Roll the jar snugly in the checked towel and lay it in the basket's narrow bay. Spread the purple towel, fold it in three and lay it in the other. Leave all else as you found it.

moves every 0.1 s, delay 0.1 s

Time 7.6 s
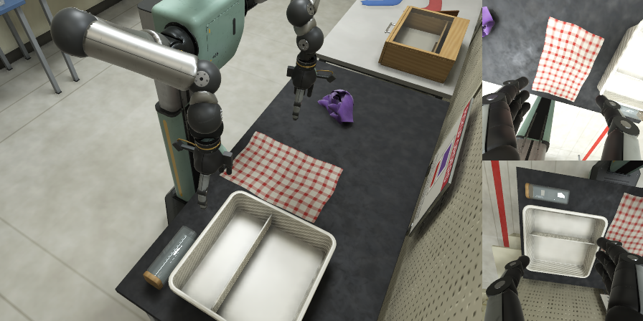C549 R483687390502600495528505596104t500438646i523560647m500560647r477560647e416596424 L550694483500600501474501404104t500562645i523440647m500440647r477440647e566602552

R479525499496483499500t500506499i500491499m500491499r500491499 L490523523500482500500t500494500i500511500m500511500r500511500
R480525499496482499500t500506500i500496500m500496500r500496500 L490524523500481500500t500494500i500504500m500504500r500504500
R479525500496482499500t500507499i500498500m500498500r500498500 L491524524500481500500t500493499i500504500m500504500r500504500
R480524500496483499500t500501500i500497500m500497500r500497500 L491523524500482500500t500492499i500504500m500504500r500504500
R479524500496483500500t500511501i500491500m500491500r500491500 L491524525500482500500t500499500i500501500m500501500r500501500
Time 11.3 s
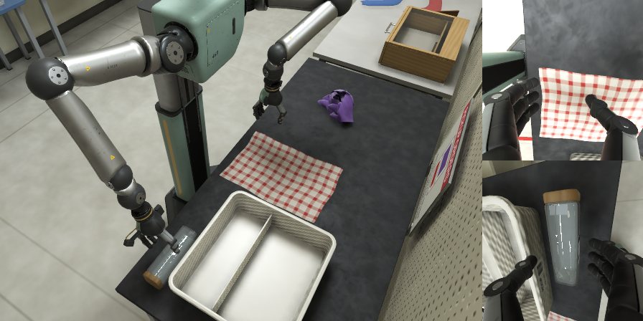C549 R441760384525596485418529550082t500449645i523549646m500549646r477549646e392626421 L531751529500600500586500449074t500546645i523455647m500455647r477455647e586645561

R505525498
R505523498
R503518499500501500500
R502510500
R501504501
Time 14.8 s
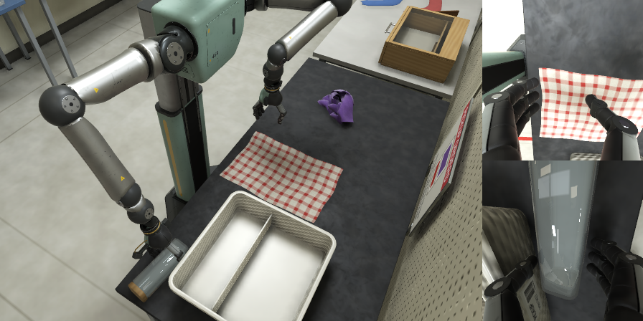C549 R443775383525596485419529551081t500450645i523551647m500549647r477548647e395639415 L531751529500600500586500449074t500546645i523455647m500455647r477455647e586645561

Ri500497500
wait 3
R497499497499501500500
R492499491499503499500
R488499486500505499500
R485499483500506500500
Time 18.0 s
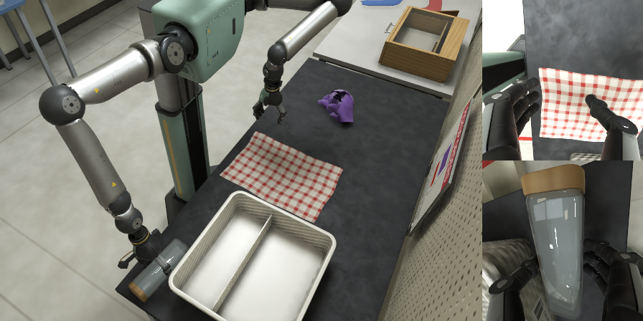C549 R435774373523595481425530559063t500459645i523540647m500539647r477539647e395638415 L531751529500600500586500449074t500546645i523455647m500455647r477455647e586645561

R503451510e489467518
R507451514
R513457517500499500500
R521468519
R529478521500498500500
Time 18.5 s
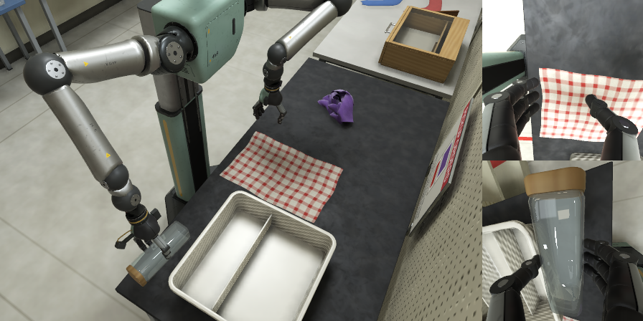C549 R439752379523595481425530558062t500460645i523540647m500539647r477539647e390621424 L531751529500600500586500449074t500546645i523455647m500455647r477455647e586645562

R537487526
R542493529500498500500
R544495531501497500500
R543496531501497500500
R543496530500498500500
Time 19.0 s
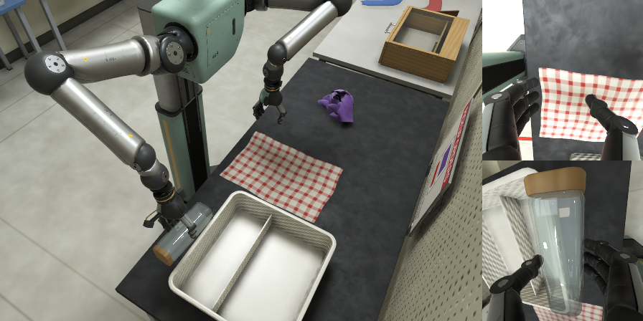C549 R460746392524595482422530556062t500460645i523540647m500539647r477539647e392622422 L531751529500600500586500449074t500546645i523455647m500455647r477455647e586645561

R544496530500498500500
R544496531500498500500
R542497532500498500500
R541497533500498500500
R540498534
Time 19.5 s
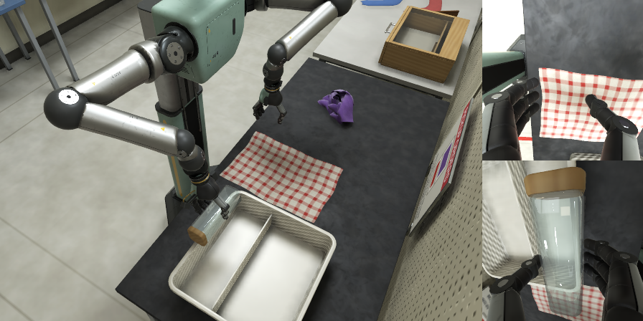C549 R484745409524596484420529553062t500460645i523540647m500539647r477539647e400642412 L531751529500600500586500449074t500546645i523455647m500455647r477455647e586645561

R540499536500499500500e545568486
R538499536e553556489
R532498532499499500500e552534491
R524499527e545510491
R520499524e542496491
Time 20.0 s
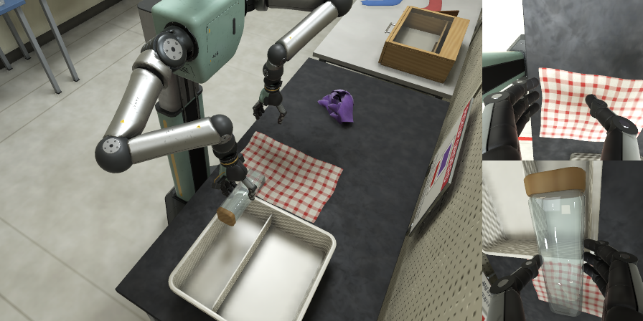C549 R504745427525596485419529551062t500460645i523540647m500539647r477539647e423671405 L531751529500600500586500449074t500546645i523455647m500455647r477455647e586645561

R522500526e547490491
R527500531e559488495
R531500536e568487500
R534500539e572486506
R535500541e573484513
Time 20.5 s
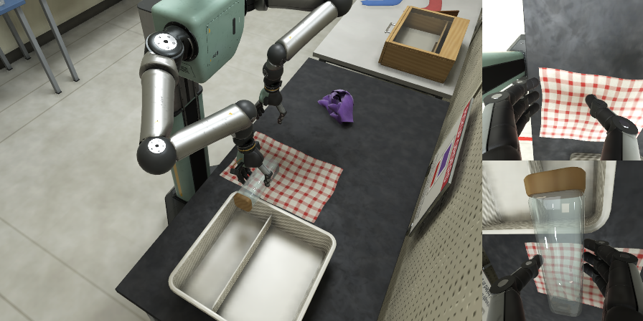C549 R518746442525596485419529551062t500460645i523540647m500539647r477539647e453667402 L531751529500600500586500449074t500546645i523455647m500455647r477455647e586645561

R535500543e572479519
R533500541e567475526
R533502540e562474532
R531507539e556475535
R525518534e548482537 Le501500501
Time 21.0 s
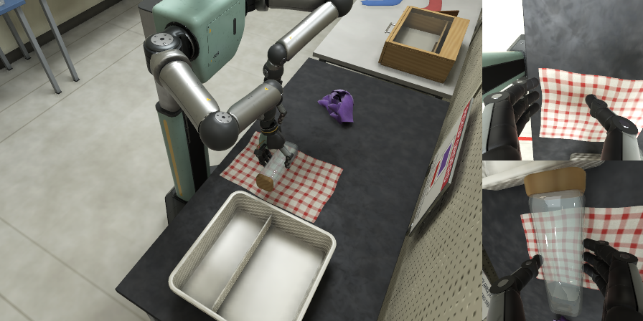C549 R538748464525596484419529551062t500460645i523540647m500539647r477539647e491655414 L531751529500600500586500449074t500546645i523455647m500455647r477455647e586645561

R517526527e535498531 Le500500500
R511524519e520509520
R505517511e509512511
R501507504e502507504
Re499503500
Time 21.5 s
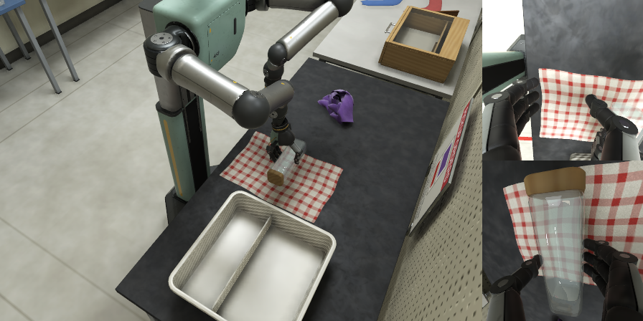C549 R547760477525596484419529551062t500460645i523540647m500539647r477539647e508654429 L531751529500600500586500449074t500546645i523455647m500455647r477455647e586645561

R498498501
hold
R500499501 Lt500498500i500502500m500502500r500502500
R502507501 L498501500t500496500i500505500m500505500r500505500
R504515502 L496503500
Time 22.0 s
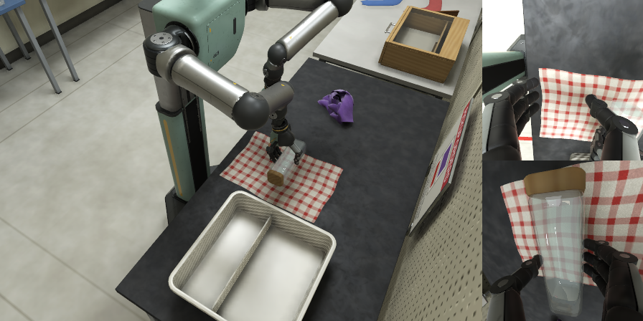C549 R547761477525596485419529551062t500460645i523540647m500539647r477539647e508655429 L531751529500600500586500449074t500546645i523455647m500455647r477455647e586645561

R505524502 L494506501t500496500i500505500m500505500r500505500
R505527502 L493509501500501500500t500496500i500505500m500505500r500505500
R503519501 L492510501t500496500i500505500m500505500r500505500
R500509501 L492509501499501500500t500496500
R499503501 L492508502t500495499
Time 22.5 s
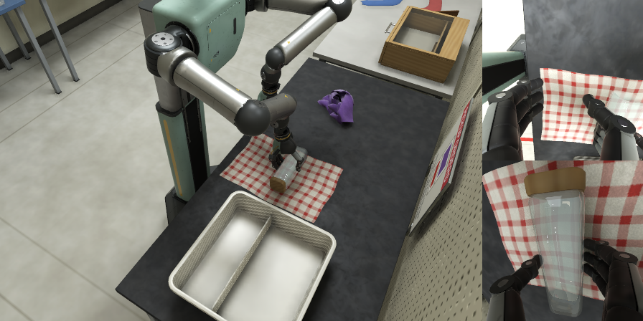C549 R550773478525596484419529551062t500460645i523540647m500539647r477539647e509663431 L529755529500600500586500448061t500541645i523462647m500462647r477462647e585649558

L493508502500501500500t500500499
L494506501t500499500
L496503500
R499498500 L499501500t500499500
hold
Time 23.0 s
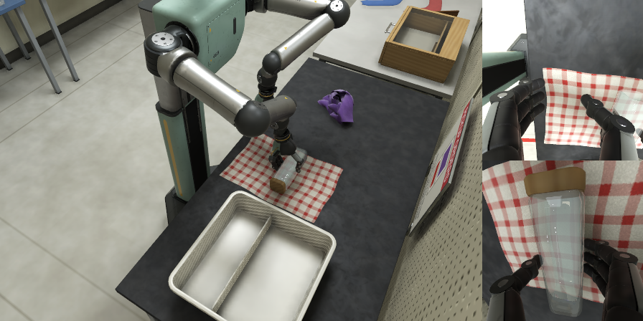C549 R550774478525596485419529551062t500460645i523540647m500539647r477539647e509664431 L526759529500600500585500447057t500539645i523464647m500464647r477464647e584653555

hold
hold
hold
R499498500499500500500 L498499501
L498498501
R499498501
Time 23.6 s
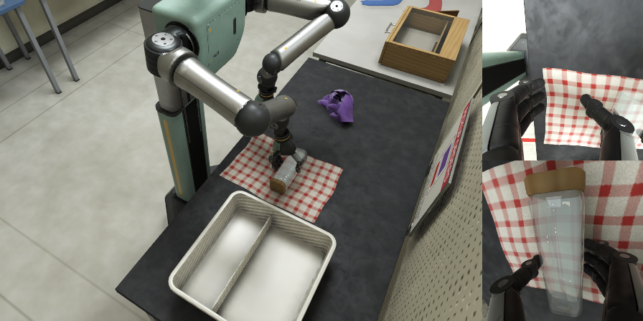C549 R550774477525596484419530551062t500460645i523540647m500539647r477539647e509664432 L526759529500600500585500447056t500538645i523464647m500464647r477464647e584653556

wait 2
R499500501t500516497i500491499m500490499r500490499
Rt500507499i500496500m500495500r500495500
Rt500499500i500501500m500501500r500501500
R499499500
Ri500501500m500501500r500501500
Rt500499500i500501500m500501500r500501500
Ri500502500m500502500r500502500
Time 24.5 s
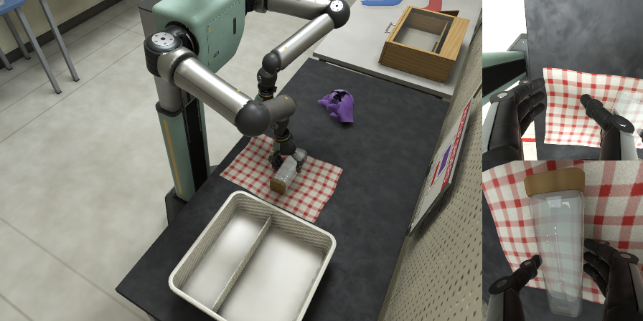C549 R550774478525596484419530551065t500458645i523541647m500541647r477541647e509664432 L526759529500600500585500447056t500538645i523464647m500464647r477464647e584653556

Rt500494500i500505500m500505500r500506500
Rt500490500i500508500m500508500r500508500
Rt500490500
Rt500494500
Rt500499500
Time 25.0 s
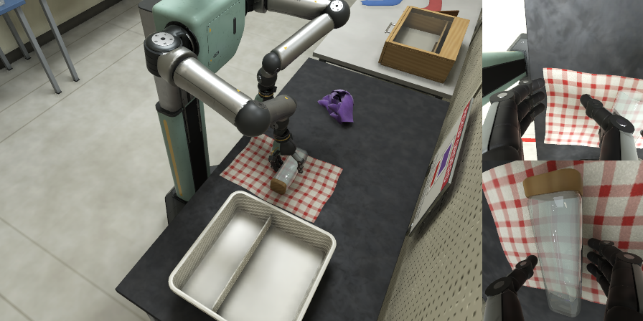C549 R550774477525596484419530551082t500449645i523548647m500548647r477548647e509664432 L526759529500600500585500447056t500538645i523464647m500464647r477464647e584653556

hold
hold
Rt500501500
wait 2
R499493501
R498483501
R494471501
R489462500501500501500t500501500e496474492
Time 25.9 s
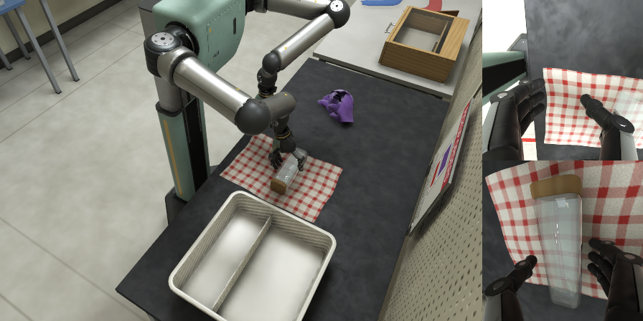C549 R550769478525595484419530551082t500449645i523549647m500549647r477549647e509662431 L526759529500600500585500447056t500538645i523464647m500464647r477464647e584653556

R477467498502500503500t500504500i500496500m500496500r500497500e491475486
R464479495503500505500t500508500i500493500m500493500r500493500
R455491495504500507500t500511500i500490500m500490500r500490500
R451500495504500508500t500510500i500490500m500490500r500490500
R453506498504500507500i500495500m500495500r500496500 L499500500
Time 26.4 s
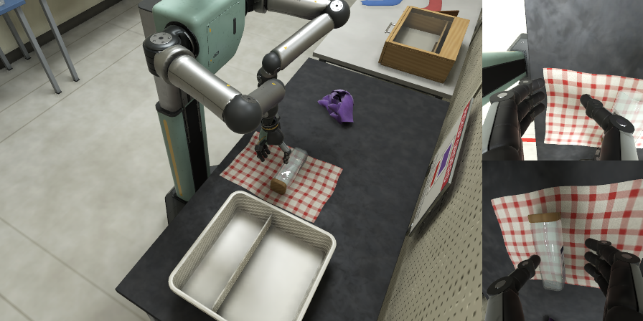C549 R532757476517598489417520552067t500456645i523542647m500542647r477542647e503653423 L525759529500600500585500447056t500538645i523464647m500464647r477464647e584653556

R457510501504500506500i500496500m500496500r500496500
R461513505504500506500 L498501500
R464516507504500506500t500500499i500499500m500499500r500499500e490512495 L498503499
R465518508503500505500t500502500i500499500m500499500r500499500e492515496 L497506497
R465518508503500505500t500501500 L496508496
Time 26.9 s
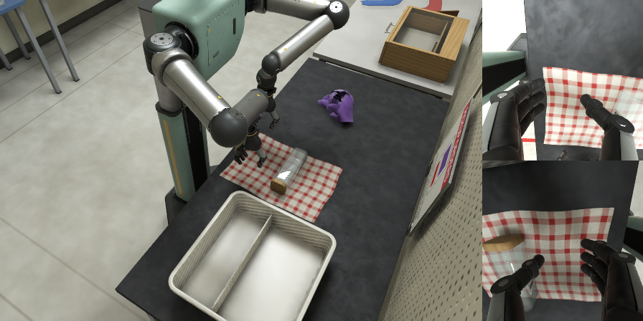C549 R510764478506600497416507553058t500461645i523537647m500537647r477537647e494658416 L525760529500600500585500447056t500538645i523464647m500464647r477464647e584653555

R471515507502500504500 L495511495
R480510506502500503500 L495513493
R489505504 L495515493
L495515493
R499500501 L496512494
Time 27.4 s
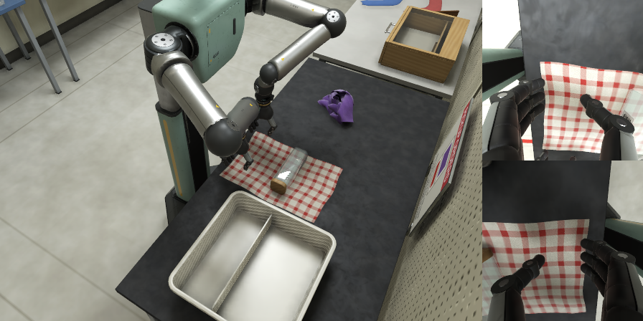C549 R499771480501600500415500553057t500462645i523537647m500536647r477537647e490666415 L523767525500600500585500447056t500538645i523464647m500464647r477464647e582659551

L496508496
L497504499
hold
L500500501
hold
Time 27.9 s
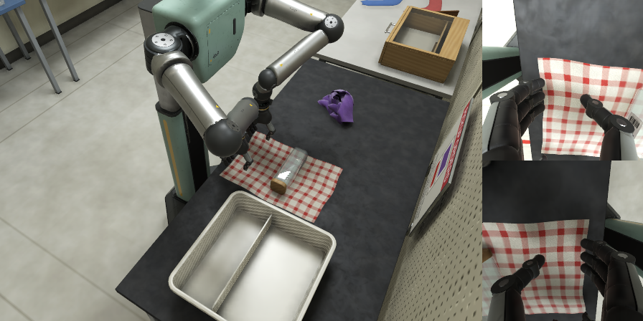C549 R499771480501600500415500553057t500462645i523537647m500536647r477537647e490666415 L521770523500600500585500447056t500538645i523464647m500464647r477464647e580663549

hold
hold
R499503501500500501500 L499503500
R499508501 L500508500500501500500
R499514501500500501500 L501515501
R499518502501500501500 L501519501501501501500
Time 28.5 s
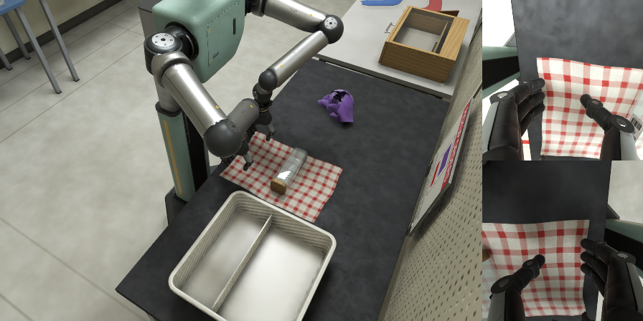C549 R499772480500600500415500553057t500462645i523537647m500536647r477537647e490667415 L522772523500600500585500447056t500538645i523464647m500464647r477464647e580665549

R500516502501500501500 L500516501
R499510501 L500510501e500504501
R499504501 L500505501
hold
R499500501
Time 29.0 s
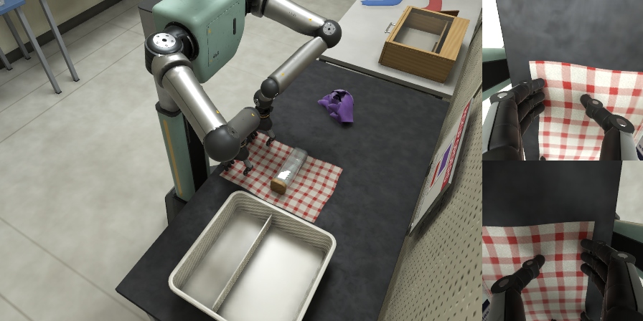C549 R498779480498600501415498553057t500462645i523537647m500536647r477537647e489672416 L522780523499600501584502446056t500538645i523464647m500464647r477464647e579669549

hold
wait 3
R500501501 L499501501
R500502501
R499503501 L499501501
R499503501
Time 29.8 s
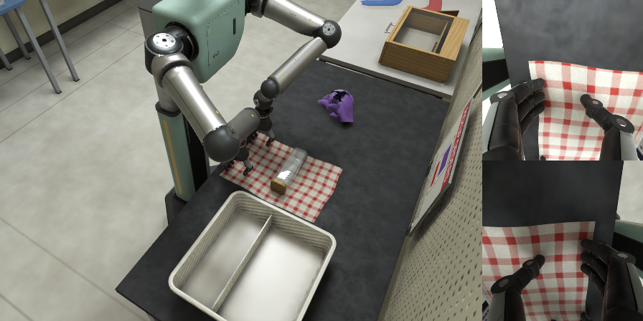C549 R498780481498600501415498553057t500462645i523537647m500536647r477537647e489673416 L522780523499600501584502446056t500538645i523464647m500464647r477464647e579669550

R499502501 L500501501
R500501501
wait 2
Rr500499499
R499501501 L500501501
R499502501
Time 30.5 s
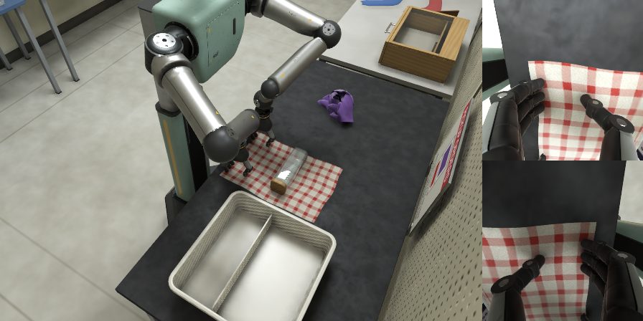C549 R498781481498600501415498553057t500462645i523537647m500536647r477536647e489673416 L522781523498600501584502446056t500538645i523464647m500464647r477464647e579670550

hold
L500502501
hold
hold
Ri500499499m500499499
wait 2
R500502501
R501502500t500505499i500498500m500498500r500498500 L501501500t500495500i500503500m500503500r500503500
R502502499t500510499i500495500m500495500r500495500 L502501499t500490498i500505499m500505499r500505499
R502502499t500514498i500493500m500493500r500493500 L503502499t500486498i500508499m500507499r500508499
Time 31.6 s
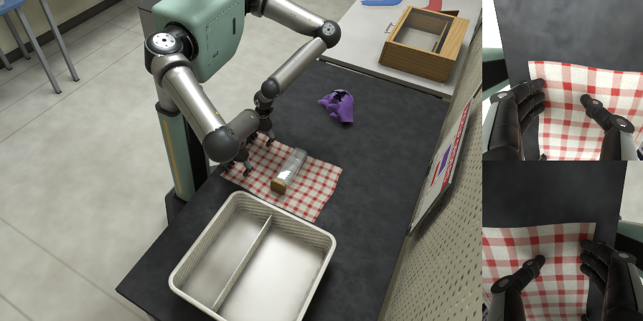C549 R499782480499600501415499553054t500463644i523535646m500535646r477536646e489674416 L522781523498600501584502446056t500537645i523464647m500464647r477464647e580670550

R502502499t500513498i500493500m500493500r500492500 L503502499t500487498i500508499m500508499r500508499
Rt500511498i500493499m500493499r500492499 L502501499t500489498i500507499m500507499r500507499
R502502499t500509498i500493499m500493499r500492499 L502501499t500491499i500507500m500507500r500507500
R502502499t500508498i500493499m500493499r500493499 L502501499t500492499i500506500m500507500r500507500
R502502499t500507499i500494500m500494500r500494500 L503501499t500494499i500506500m500506500r500506500
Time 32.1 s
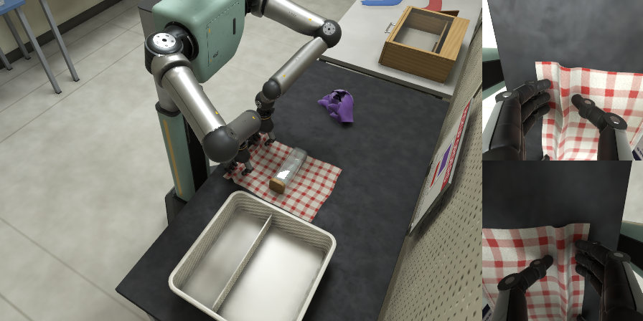C549 R500782480498600501415498553032t500477642i523526645m500526645r477526645e488673416 L523781522498600501584502446031t500522642i523474645m500474645r477474645e580669550

R502502498t500506499i500495500m500495500r500495500 L503502499t500494499i500506500m500506500r500506500
R502502498t500505499i500495500m500496500r500495500 L502502499t500494499i500506500m500506500r500505500
R503502498t500505499i500496500m500496500r500496500 L502501499t500495499r500505500
R503502498t500504500i500496500m500496500r500496500 L503502498t500495499i500504500m500505500r500505500
R503502499t500504500i500497500 L503502498t500496500i500504500m500504500r500504500
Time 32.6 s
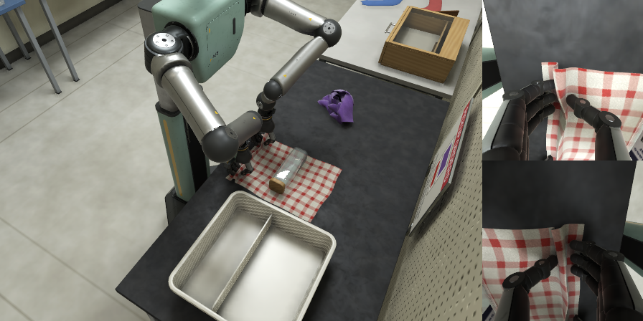C549 R501782479498600501415497553017t500485641i523519645m500519644r477519644e488673416 L525781521498600501584502446014t500514641i523482645m500482645r477482645e580669551

R503502499t500504500i500497500m500497500r500497500 L503501499t500496500i500504500m500504500r500504500
R503502498i500497501m500497501r500497501 L503502499t500496500i500504500m500503500r500503500
R503502498t500503500i500497501m500497501r500497501 L502502499i500504500m500503500r500503500
R503502498t500503499i500497500m500497500r500497500 L502502499t500496499m500503500r500503500
R503503498t500503500i500497500m500497500r500497500 L502501499i500503500m500503500r500503500
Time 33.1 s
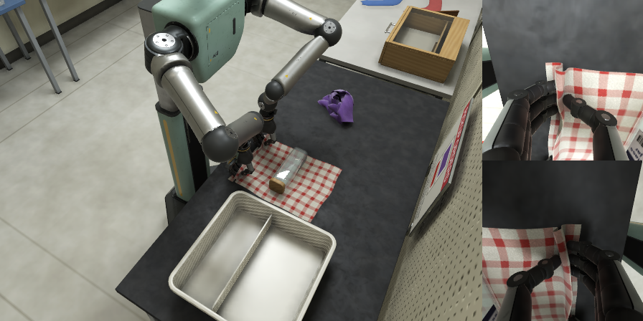C549 R502782478498600501415497553007t500490641i523514645m500514644r477514644e488672415 L526781520499600501584502446003t500509641i523488645m500488644r477488644e580669551

R503502498t500503500i500497500m500497500r500497500 L503502498t500497499m500503500r500503500
R503502498 L503502498t500497500i500502500
R502502499t500503499i500498500m500498500r500498500 L503502499i500502500m500503500r500502500
R502502499t500503499i500498500m500497500r500498500 Lt500496499m500504500r500502500
L501502500i500502500r500502500
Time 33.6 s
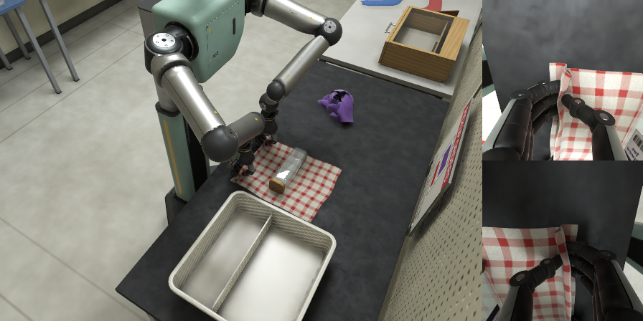C549 R504782477498600501415498553001t500492641i523510644m500511644r477510644e488672415 L527781519498600501584502446000t500507641i523491645m500489645r477491644e581668551

Rt500503499 Lt500495499m500505500r500502500
Ri500499500 Lm500505499r500502500
Rr500499500 Lt500495498i500502500m500506499
Rt500504499i500499500 Lt500495498r500502500
Rm500496500 Lt500494498m500507499
R502498499500500499500 L501498499499500500500i500502500r500502500
R506490498501500498500i500499500r500499500 L504491497497500501500i500502499r500502499
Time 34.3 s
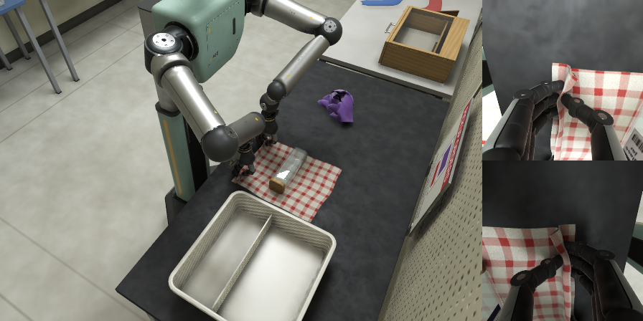C549 R504782477498600501415498553001t500493641i523508644m500511645r477509644e488672415 L528781519498600501584502446000t500506642i523494645m500488646r477493645e581668552

R512478496503500496500i500498500m500495499r500498500 L508480492495499501500t500494497i500502499m500508498r500503499
R519465492504500494500t500504498 L514466488492499501500t500493497i500502499
R525459489504500493500 L519461484492499501500
R529461485503500495500t500505498i500499500m500494498 L525463482494499501500m500509497
R533467481r500499500e495472495 L530468480497500501500i500501500r500501500e506472514
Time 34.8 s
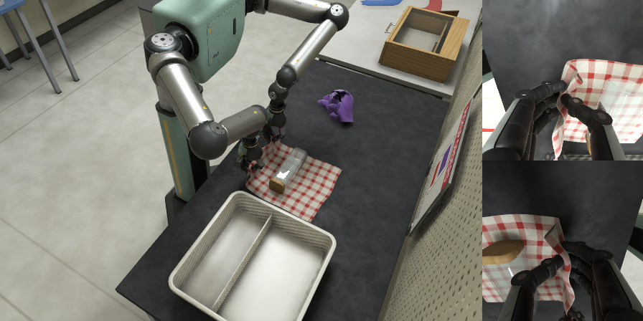C549 R514766472508599507415503553000t500494641i523507644m500511646r477507644e481662409 L536766512497599490585497447000t500506643i523496644m500488647r477496644e586658560

R537473478501500499500e501475499 L535473477e504474509
R538481478i500499500 L538480476e501481504
R537490477r500499500 L538489477i500501500
R535500478 L535499479t500493497
R533507480 L533507480
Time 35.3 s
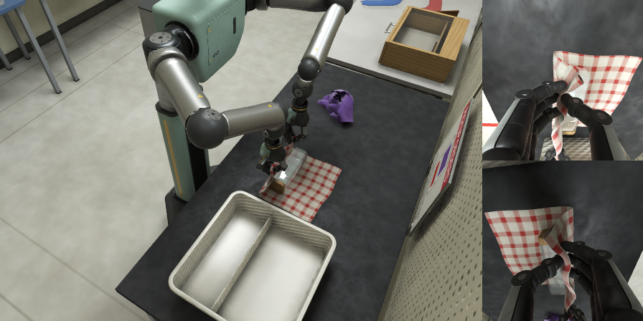C549 R535756460509599509415503553000t500494642i523506644m500511646r477506644e481651408 L555756499496599488585497447000t500506643i523497644m500488647r477497644e587647565

R529512483t500505498r500499500 L529513482
R524516486 L524517486i500501500m500510497r500501500
R518516490 L518516490
R511512493i500499500 L512511494
R505507497 L506506498t500492497
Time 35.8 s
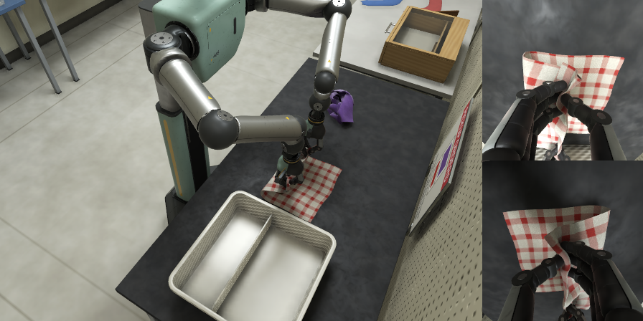C549 R549764451509599509415503553000t500494642i523506644m500511646r477506645e487655412 L569764491496599489585498447000t500506643i523497644m500488647r477497644e586651561

R501502500 L501502500t500492496
Rt500506498 L499500500
Rr500498500 Li500501500r500502500
Rm500493499 Lt500492496m500511496
R500500500t500505498m500493498r500499500 Lm500510496r500501499
R501499500t500498500i500505501m500498499r500504501 L500499500t500500499i500495501m500504498r500495501
